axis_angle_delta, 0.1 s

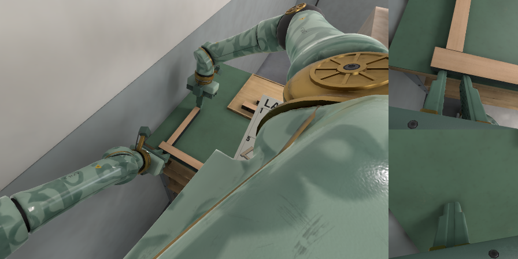R 397 -485 23, -2 19 -98, -99 -11 0, 0. L 362 -235 17, 7 -65 -76, -99 -11 1, 20. Base. Head -52 54. Camera 84 -57 604, 36 -45 -81, -78 -62 0

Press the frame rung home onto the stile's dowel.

right position: -0.6 -2.0 2.9; rotation: -0.47 -0.06 -0.88 2.0; gripper: 0.0
left position: -0.1 -0.3 0.0; rotation: -0.99 -0.09 -0.10 0.6
base: 0.0 0.0 0.0
